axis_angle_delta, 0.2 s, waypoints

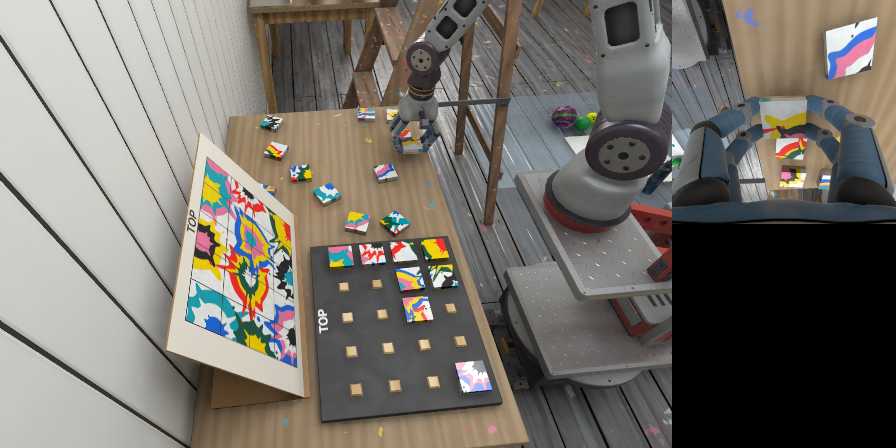R 627 -254 48, 1 -1 -100, 100 -4 1, 45, tips 18 -31 146, 18 30 146, -18 30 146, -18 -31 147. Camera 896 555 746, -5 -62 -78, -100 9 -1

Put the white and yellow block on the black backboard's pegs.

position: 3.5 8.4 2.3; rotation: -0.09 -0.26 0.96 0.7; gripper: 3.0; thumb: 0.0 0.9 -0.2; index: 0.0 -1.4 -0.4; middle: 0.0 -1.3 -0.3; ring: 0.0 1.4 -0.3
